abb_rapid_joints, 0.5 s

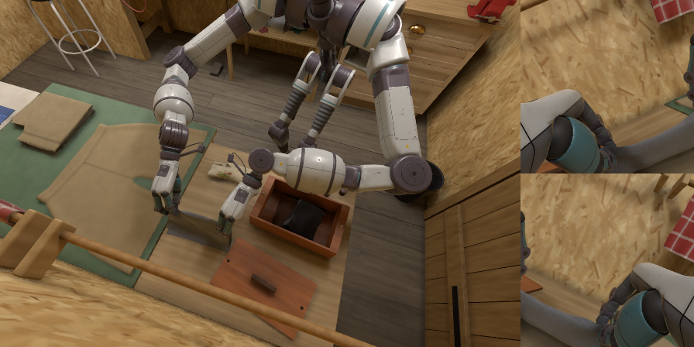R joints 83 36 -57 96 31 -40 44, 900 -46 890, 38 32 -87, 84 27 47, 0, tips 22 50 152, 33 67 154, 6 62 152. L joints 92 43 -77 110 5 -75 93, 843 133 887, 49 -4 -87, -84 -28 -46, 0, tips 22 -51 153, 30 -69 155, 6 -68 154. Torso joints 396. Camera 974 356 1690, -40 -27 -88, -59 81 2
T_ROB_R: MoveAbsJ [82.6,36.4,-57.2,95.8,30.6,-39.7,43.7], vmax, fine, tool0;
T_ROB_R: g_MoveTo 0.0;
T_ROB_R: Set_thumb [22.1,49.9,152.0];
T_ROB_R: Set_index [32.6,66.6,154.4];
T_ROB_R: Set_middle [5.8,62.4,152.1];
T_ROB_L: MoveAbsJ [92.3,43.2,-76.8,110.5,4.7,-75.5,92.9], vmax, fine, tool0;
T_ROB_L: g_MoveTo 0.0;
T_ROB_L: Set_thumb [21.5,-51.2,152.7];
T_ROB_L: Set_index [29.6,-69.2,154.9];
T_ROB_L: Set_middle [5.7,-67.7,153.6];
Set_torso [395.8];

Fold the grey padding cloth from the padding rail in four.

T_ROB_R: MoveAbsJ [78.3,40.0,-56.5,102.5,28.8,-42.0,46.0], vmax, fine, tool0;
T_ROB_R: g_MoveTo 0.1;
T_ROB_R: Set_thumb [24.9,75.5,141.0];
T_ROB_R: Set_index [28.9,48.3,146.2];
T_ROB_R: Set_middle [6.4,57.1,149.3];
T_ROB_L: MoveAbsJ [90.0,44.2,-77.9,115.9,4.6,-79.6,94.8], vmax, fine, tool0;
T_ROB_L: g_MoveTo 0.5;
T_ROB_L: Set_thumb [22.3,-63.5,149.0];
T_ROB_L: Set_index [29.3,-57.8,151.1];
T_ROB_L: Set_middle [6.2,-64.9,152.8];
Set_torso [397.0];
